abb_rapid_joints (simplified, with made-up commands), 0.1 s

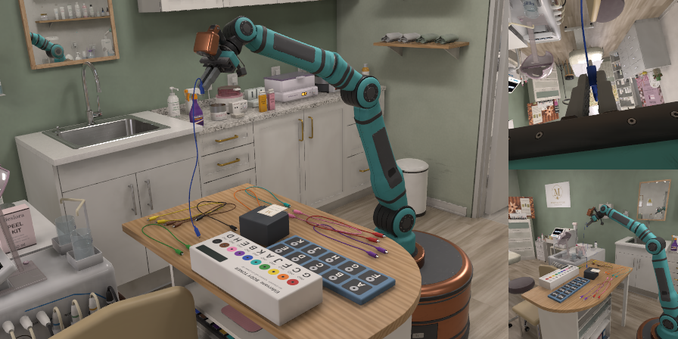R joints 16 14 54 20 63 -23, 893 -161 496, 79 10 -61, -12 99 0, 12. Base. Camera 1858 1048 740, -65 -69 -32, -71 70 -6
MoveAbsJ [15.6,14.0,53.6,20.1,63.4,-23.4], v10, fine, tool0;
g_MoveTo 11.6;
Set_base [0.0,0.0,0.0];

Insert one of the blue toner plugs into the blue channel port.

MoveAbsJ [10.5,11.3,63.8,15.0,53.6,-18.0], v500, fine, tool0;
g_MoveTo 0.0;
Set_base [-0.1,0.1,0.0];
